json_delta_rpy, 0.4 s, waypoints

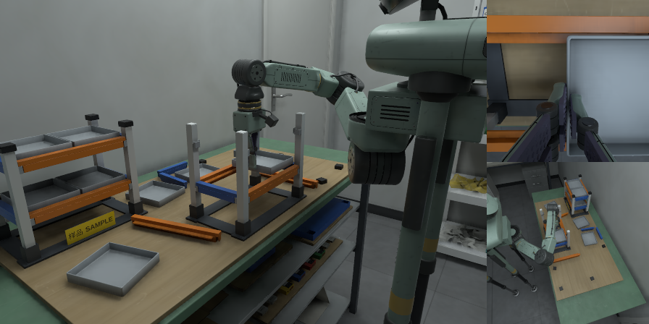R 552 47 152, 0 -1 -100, 0 -100 1, 3. Base. Camera 1 809 461, 57 -76 -31, -80 -60 -1

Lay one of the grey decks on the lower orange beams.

{"arm": {"position": {"x": -0.3, "y": -0.6, "z": -12.5}, "rotation": {"roll": -0.1, "pitch": 0.0, "yaw": 0.0}, "grip": 0.00}, "base": {"forward": -0.1, "left": 0.2, "turn_left": 0.0}}
